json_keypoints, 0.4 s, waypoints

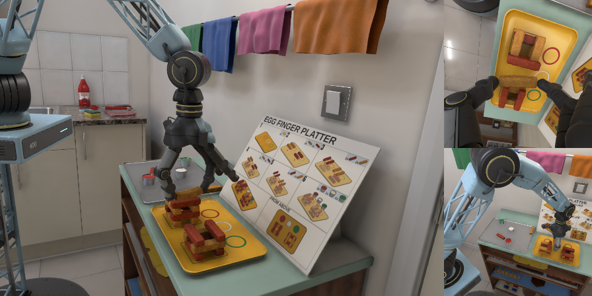R 641 -259 980, 1 1 -100, 81 58 1, 73, tips 0 -49 176, 30 120 161, 0 48 179, -30 123 159. Camera 673 -961 1277, 6 96 -27, 100 -5 5
{"arm": {"points": [639.9, -260.8, 1099.7, 602.9, -286.7, 979.1, 678.8, -232.3, 980.3], "thumb": [0.0, -48.9, 176.1], "index": [30.3, 120.0, 161.0], "middle": [0.0, 47.8, 178.5], "ring": [-30.3, 122.5, 159.0]}}

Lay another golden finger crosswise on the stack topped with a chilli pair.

{"arm": {"points": [671.4, -320.4, 1088.6, 637.2, -336.2, 968.1, 708.8, -304.6, 969.1], "thumb": [0.0, -47.4, 176.1], "index": [30.3, 119.9, 161.1], "middle": [0.0, 45.3, 178.6], "ring": [-30.3, 122.5, 159.2]}}
